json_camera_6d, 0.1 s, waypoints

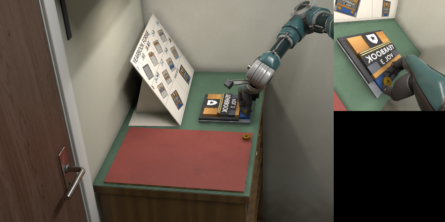R 282 -3 1971, 9 85 52, -20 -50 85, 17, tips 15 30 124, 24 61 125, 6 63 125, -10 43 56, -22 42 50. Base. Camera 1096, -9 -85 -52
{"arm": {"position": [0.282, -0.003, 1.971], "rotation": [-0.976, 0.178, -0.122, -0.196, -0.496, 0.846], "gripper": 0.017, "thumb": [0.015, 0.030, 0.124], "index": [0.024, 0.061, 0.125], "middle": [0.006, 0.063, 0.125], "ring": [-0.010, 0.043, 0.056], "little": [-0.022, 0.042, 0.050]}, "base": [0.000, 0.000, 0.000]}

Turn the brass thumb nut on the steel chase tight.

{"arm": {"position": [0.283, -0.003, 1.971], "rotation": [-0.975, 0.183, -0.123, -0.199, -0.496, 0.845], "gripper": 0.003, "thumb": [0.017, 0.046, 0.119], "index": [0.022, 0.053, 0.122], "middle": [0.006, 0.054, 0.121], "ring": [-0.010, 0.043, 0.056], "little": [-0.021, 0.041, 0.051]}, "base": [0.001, 0.000, 0.000]}
